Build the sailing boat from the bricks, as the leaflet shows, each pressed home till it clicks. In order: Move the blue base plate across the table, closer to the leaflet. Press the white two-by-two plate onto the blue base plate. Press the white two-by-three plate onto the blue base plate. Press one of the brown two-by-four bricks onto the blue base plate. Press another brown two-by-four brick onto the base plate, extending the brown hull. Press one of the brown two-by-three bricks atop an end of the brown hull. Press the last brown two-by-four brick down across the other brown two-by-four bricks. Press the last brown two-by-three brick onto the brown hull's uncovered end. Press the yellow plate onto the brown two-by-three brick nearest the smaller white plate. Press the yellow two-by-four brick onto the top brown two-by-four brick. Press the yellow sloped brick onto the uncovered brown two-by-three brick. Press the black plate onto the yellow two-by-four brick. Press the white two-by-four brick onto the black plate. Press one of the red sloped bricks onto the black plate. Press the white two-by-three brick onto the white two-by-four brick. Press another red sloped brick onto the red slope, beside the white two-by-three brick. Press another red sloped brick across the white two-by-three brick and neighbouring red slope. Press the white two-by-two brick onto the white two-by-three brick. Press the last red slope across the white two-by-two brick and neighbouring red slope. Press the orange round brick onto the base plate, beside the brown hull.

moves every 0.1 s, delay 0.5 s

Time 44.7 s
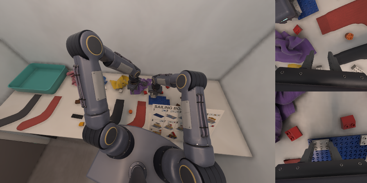C557 R537699364500600499599500490041e556584313 L495671359500600500445500416038e456552326 E520557

R501512497
R501508497
R501504498
R501499499
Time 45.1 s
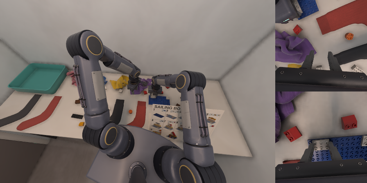C557 R537699364500600500599500490041e556584313 L495671359500600500445500416038e456552326 E520557

R500498499
hold
R500498498
hold
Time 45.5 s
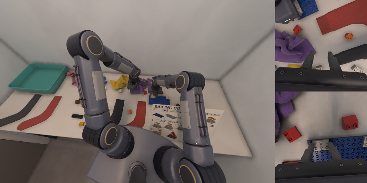C557 R537701364500600500599500490041e556585314 L495671359500600500445500416038e457552327 E520557

hold
hold
R500499499500500500513 L500499499500501500508
hold
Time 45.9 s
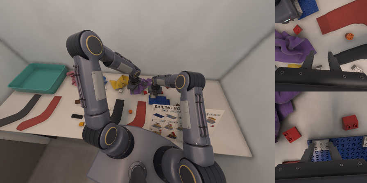C557 R537700364500600500599500490041e556584313 L495671359500600500445500416038e456552326 E520557

hold
hold
hold
hold
R501497499 L496500499500499500500
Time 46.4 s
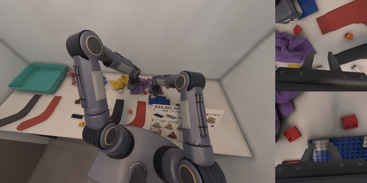C557 R537700364500600500599500490049e556584313 L495671359500600500445500417038e456552326 E520557

R501491499 L487502498500497500500
R503483498500503500500 L475503497501495500500
R509476494500508500500 L466503497501494500500
R519471489500514500500 L458503496500492501500
R528471484500517500500 L453504496500492500500
R536473481500518500500e522472482 L449504496500492500500
